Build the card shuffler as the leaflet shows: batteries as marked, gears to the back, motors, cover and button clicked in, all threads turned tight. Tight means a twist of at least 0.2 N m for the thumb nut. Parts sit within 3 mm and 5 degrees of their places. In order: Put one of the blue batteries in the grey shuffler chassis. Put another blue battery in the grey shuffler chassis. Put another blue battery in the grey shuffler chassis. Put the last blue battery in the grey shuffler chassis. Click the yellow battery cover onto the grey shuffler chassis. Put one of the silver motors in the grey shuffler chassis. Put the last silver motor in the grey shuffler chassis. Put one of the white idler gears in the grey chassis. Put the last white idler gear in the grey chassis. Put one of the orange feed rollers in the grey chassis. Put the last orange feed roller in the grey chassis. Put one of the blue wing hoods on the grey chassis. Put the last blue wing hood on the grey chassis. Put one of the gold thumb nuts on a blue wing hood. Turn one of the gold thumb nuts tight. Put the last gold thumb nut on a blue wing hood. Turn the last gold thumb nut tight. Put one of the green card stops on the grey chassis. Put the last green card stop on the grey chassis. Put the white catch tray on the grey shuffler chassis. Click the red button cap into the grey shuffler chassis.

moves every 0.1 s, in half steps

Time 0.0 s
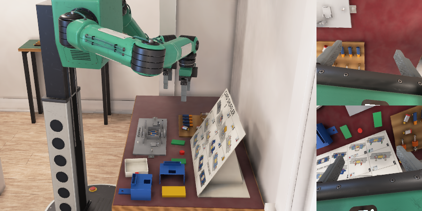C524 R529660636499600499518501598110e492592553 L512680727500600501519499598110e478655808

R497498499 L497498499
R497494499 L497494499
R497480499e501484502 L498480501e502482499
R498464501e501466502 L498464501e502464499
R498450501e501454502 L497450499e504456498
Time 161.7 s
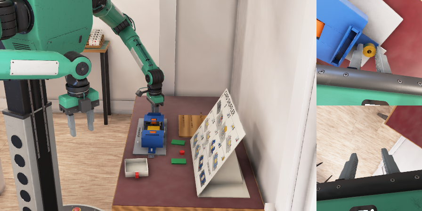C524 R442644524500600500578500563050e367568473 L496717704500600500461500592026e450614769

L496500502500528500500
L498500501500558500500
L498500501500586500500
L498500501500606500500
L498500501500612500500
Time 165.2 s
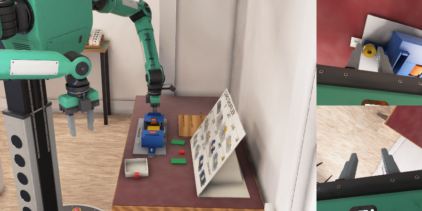C524 R442644524500600500578500563050e367568473 L496718705500600500516500401031e475597767

L497498499500386500500
L497498499500386500500
L498498501500386500500
L498500501500386500500
L498498501500386500500
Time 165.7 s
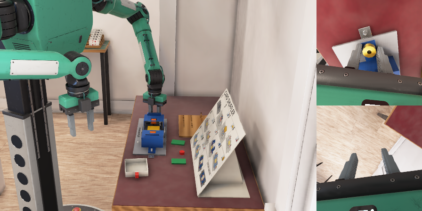C524 R442644524500600500578500563050e367568473 L496718704500600500594500465031e471600768

L498498501500386500500e476518504
L498498501500386500500
L498500501500388500500
L500500500500386500500
L498500501500386500500
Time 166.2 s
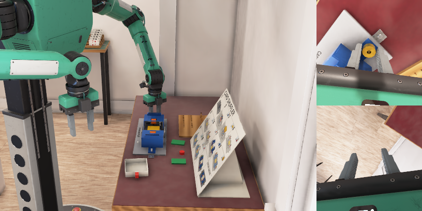C524 R442644524500600500578500563050e367568473 L496718704499600500577500564031e465604769

L498498501500388500500
L498498501500388500500
L498498501500386500500
L498500501500390500500
L498500501502406499500
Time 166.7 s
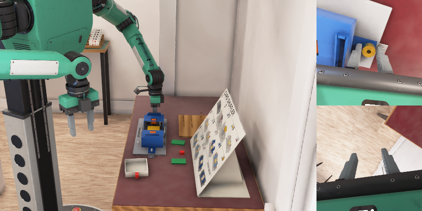C524 R442644524500600500578500563050e367568473 L496718704499600500485500599031e455610770

L498498501502428499482
L498498501499460498500
hold
hold
L496500502500506500500
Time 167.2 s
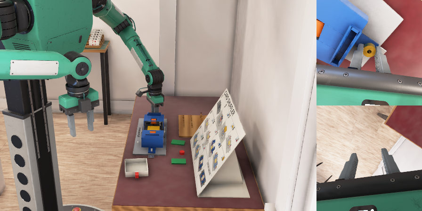C524 R442644524500600500578500563050e367568473 L496718704500600500460500592024e451614769

L496500502500530500500
L496500502500558500500
L496500502500586500500
L496500502500606500500
L496500502500616500500
